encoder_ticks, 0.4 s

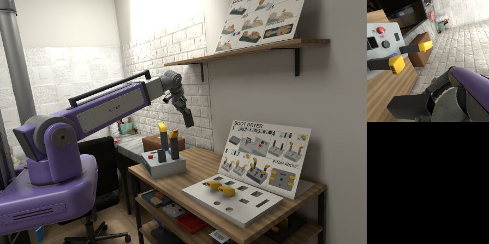R joints -31 103 69 25 -61 -86, 594 401 346, 59 8 -81, -18 98 -4, 25, tips 15 27 122, 24 67 123, 6 67 123, -8 29 64, -17 31 56. Torso joints 698. Camera 237 -778 529, 27 94 -19, 95 -29 -9
1692,3221,69,2333,1350,1068,25,15,27,122,24,67,123,6,67,123,-8,29,64,-17,31,56,698

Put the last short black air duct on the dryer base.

1573,3218,72,2246,1400,1233,10,16,42,117,23,59,121,6,59,120,-8,29,63,-17,31,57,697
